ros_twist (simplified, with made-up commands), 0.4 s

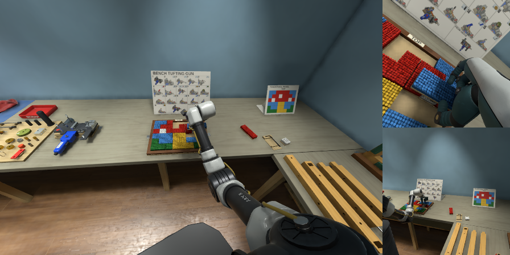R 617 -345 69, 1 0 -100, 93 -36 1, 21, tips 17 21 107, 17 70 108, 6 45 63, -10 43 56, -22 42 51. Base. Head -26 38. Camera 125 -42 600, 64 -34 -69, -43 -90 5

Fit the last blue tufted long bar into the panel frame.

twist: {linear: {x: -0.064, y: 0.042, z: 0.000}, angular: {x: 0.00, y: -0.01, z: 0.02}}
gripper: {position: 0.006}
thumb: {thumb_x: 0.000, thumb_y: 0.000, thumb_z: 0.000}
index: {index_x: 0.000, index_y: 0.000, index_z: 0.000}
middle: {middle_x: 0.000, middle_y: 0.000, middle_z: 0.000}
ring: {ring_x: 0.000, ring_y: 0.000, ring_z: 0.000}
little: {little_x: 0.000, little_y: 0.000, little_z: 0.000}
cmd_vel: {linear: {x: 0.000, y: 0.000}, angular: {z: 0.000}}
head: {pan: 0.00, tilt: 0.00}
